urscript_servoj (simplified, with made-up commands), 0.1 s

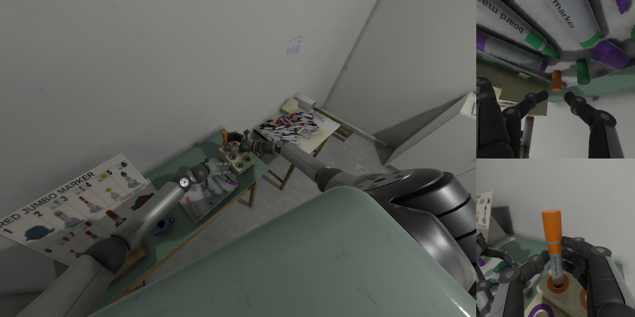R joints 18 33 -23 61 -35 33 108, 664 -224 151, 67 73 -11, 73 -68 0, 15, tips 0 -17 144, 23 16 146, 0 16 146, -23 16 146. L joints 36 10 -69 73 -14 -43 -35, 607 -108 63, 55 -35 -75, 54 84 0, 25, tips 0 23 145, 23 -100 132, 0 -19 146, -23 -100 131. Torso joints 890. Base. Camera 121 -33 806, 52 -25 -82, -43 -90 0
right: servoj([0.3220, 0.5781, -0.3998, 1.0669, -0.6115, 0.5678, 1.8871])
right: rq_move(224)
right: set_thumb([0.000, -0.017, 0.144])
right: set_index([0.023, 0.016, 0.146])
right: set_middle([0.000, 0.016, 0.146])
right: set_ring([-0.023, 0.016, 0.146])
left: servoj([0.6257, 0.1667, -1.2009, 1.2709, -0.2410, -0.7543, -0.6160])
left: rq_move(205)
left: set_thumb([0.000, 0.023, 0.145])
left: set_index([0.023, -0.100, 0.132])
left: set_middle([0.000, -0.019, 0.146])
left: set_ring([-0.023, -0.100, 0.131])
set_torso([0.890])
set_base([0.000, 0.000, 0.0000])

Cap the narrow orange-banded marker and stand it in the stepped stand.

right: servoj([0.3361, 0.5693, -0.4164, 1.0260, -0.6110, 0.5901, 1.8697])
right: rq_move(254)
right: set_thumb([0.000, 0.007, 0.132])
right: set_index([0.023, 0.000, 0.140])
right: set_middle([0.000, 0.003, 0.142])
right: set_ring([-0.023, 0.000, 0.139])
left: servoj([0.6263, 0.1620, -1.2063, 1.2550, -0.2322, -0.7425, -0.6204])
left: rq_move(203)
left: set_thumb([0.000, 0.022, 0.145])
left: set_index([0.023, -0.103, 0.129])
left: set_middle([0.000, -0.021, 0.147])
left: set_ring([-0.023, -0.103, 0.129])
set_base([0.000, 0.000, -0.0001])
